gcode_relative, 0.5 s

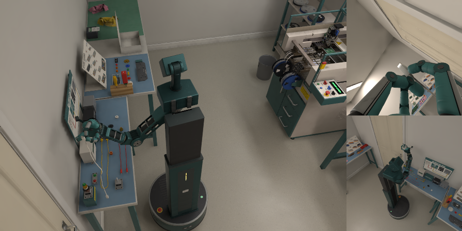R -139 530 1504, -82 36 44, -40 17 -90, 27, tips 0 30 106, 15 9 136, -15 9 136. Base. Camera -1061 347 2606, 63 -19 -75, -30 -95 -1

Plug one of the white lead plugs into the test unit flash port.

G91 G1 X0.0 Y0.0 Z0.0 A0.0 B0.0 C0.0 S22.8
